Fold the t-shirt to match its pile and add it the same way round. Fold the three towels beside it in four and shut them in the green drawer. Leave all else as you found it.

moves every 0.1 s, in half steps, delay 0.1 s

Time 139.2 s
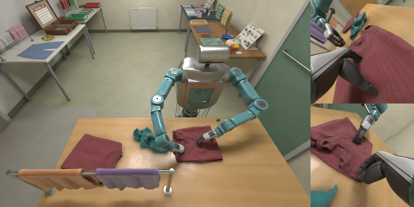C546 R536732356500600500600500496007t515536625i521558625m504558625e498675423 L592744382498600499596502526096t516511623i521396624m504396625e680686418

R516470540502502500500 Lm499502501
R520472546502504500500
R524476550
R526482550500502498500
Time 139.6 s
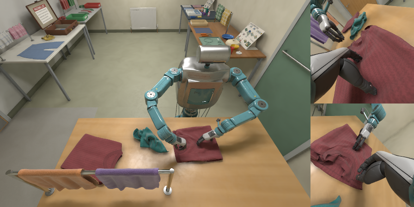C546 R539726365499600500600501493007t515536625i521558625m504558625e488672429 L592744382498600499596502526096t516511623i521396624m504396625e680686418

R524488546500502498500
R520494538
R512498526
R506500510
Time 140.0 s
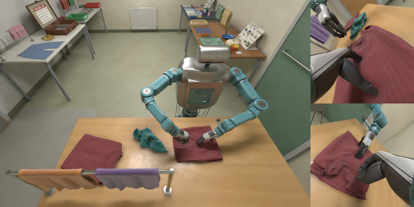C546 R544723373500600500600500492007t515536625i521558625m504558625e483671433 L592744382498600499596502526096t516511623i521396624m504396625e680686418

hold
hold
hold
R502504510500506500500
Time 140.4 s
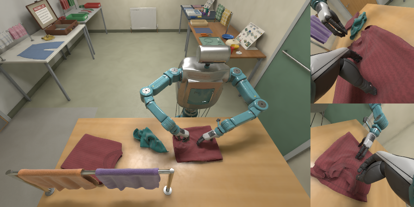C546 R545723375500600500600500492007t515536625i521558625m504558625e483671433 L592744382498600499596502526096t516511623i521396624m504396625e680686418

R506510522500510500500
R508516532500514500500
R510520538500518500500
R510524540500520500500
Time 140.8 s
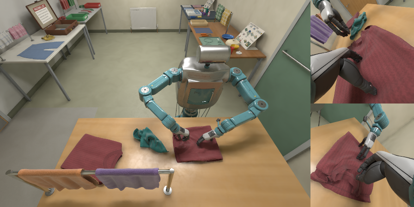C546 R546726380500600500599500484007t515536625i521558625m504558625e478671438 L592744382498600499597502526096t516511623i521396624m504396625e680686418

R510526538500520500500
R510528532500522500500
R508528528502522500500
R506528524502522498500
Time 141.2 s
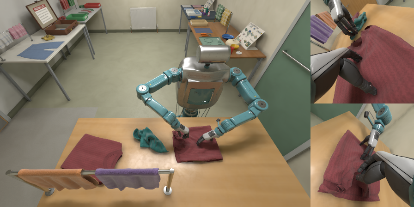C546 R548731387499600500595501470007t515536625i521558625m504558625e475672442 L592744382498600499596502526096t516511623i521396624m504396625e680686418

R504528518500520498500
R502524512500518500500
R502518508500512500500
R502510504500506500500e500496500
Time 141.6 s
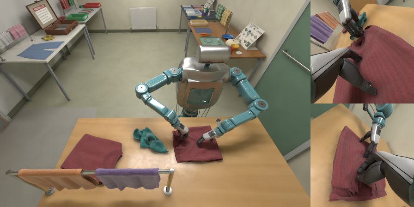C546 R549737392500600500589500455007t515536625i521558625m504558625e473673446 L592744382498600499596502526096t516511623i521396624m504396625e680686418

R500504500
hold
Lm499503501
hold
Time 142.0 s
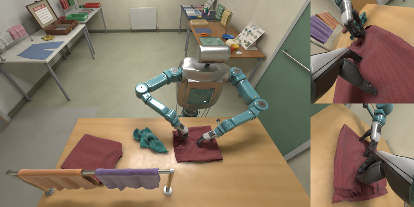C546 R549737392500600500589500454007t515536625i521558625m504558625e473672445 L592744382498600499597502526096t516511623i521396624m504396625e680686418

hold
R500502498
R500504498 Lm499502501
R500504500
R500504500
hold
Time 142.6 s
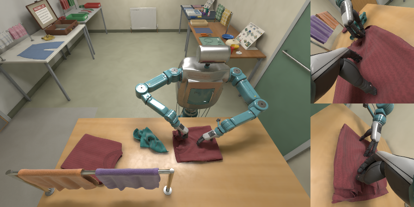C546 R549738392500600500589500454007t515536625i521558625m504558625e473673445 L592744382498600499597502526096t516511623i521396624m504396625e680686418

hold
R500502500
R500504500
hold
R500502498
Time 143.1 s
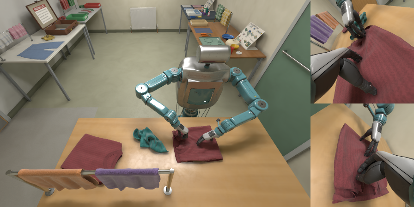C546 R549739392500600500589500454007t515536625i521558625m504558625e473673445 L592744382498600499597502526096t516511623i521396624m504396625e680686418

R500502498
hold
R500504500
hold
R496504502
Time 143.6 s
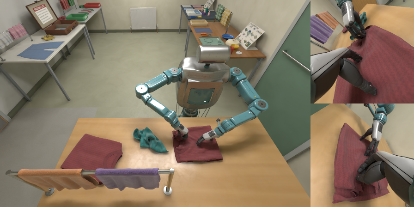C546 R549739392500600500589500454007t515536625i521558625m504558625e473673445 L592744382498600499597502526096t516511623i521396624m504396625e680686418

R492502504
R490502506
R488502506
R486504506
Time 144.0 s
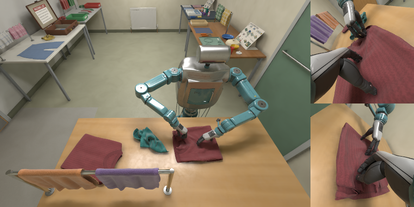C546 R547740393500600500589500454007t515536625i521558625m504558625e472673447 L592744382498600499597502526096t516511623i521396624m504396626e680686418

R486504506
R486504508 Lm499502500
R486502508
R486502508
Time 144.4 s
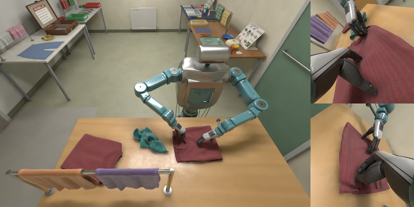C546 R544740395500600500589500454007t515536625i521558625m504558625e471673449 L592744382498600499597502526096t516511623i521396624m504396625e680686418

R486504508
R486504508
R486504508
R486502508
